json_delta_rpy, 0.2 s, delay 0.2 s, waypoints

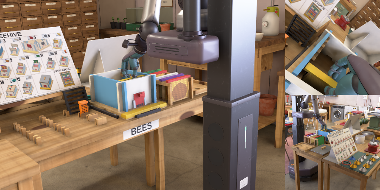R 405 36 143, 1 -2 -100, 100 3 1, 25, tips 15 27 125, 24 66 125, 6 67 126, -10 40 63, -21 39 59. Base. Camera -789 969 501, 74 -62 -28, -65 -76 -5

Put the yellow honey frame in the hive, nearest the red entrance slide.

{"arm": {"position": {"x": 0.5, "y": 0.1, "z": 5.7}, "rotation": {"roll": 0.3, "pitch": 15.2, "yaw": -1.5}, "thumb": {"thumb_x": 0.1, "thumb_y": -0.3, "thumb_z": 0.1}, "index": {"index_x": 0.0, "index_y": -0.5, "index_z": 0.1}, "middle": {"middle_x": 0.0, "middle_y": 0.4, "middle_z": 0.1}, "ring": {"ring_x": 0.0, "ring_y": 0.0, "ring_z": 2.5}, "little": {"little_x": 0.7, "little_y": 0.1, "little_z": -0.3}}, "base": {"forward": 0.0, "left": 0.9, "turn_left": 0.0}}
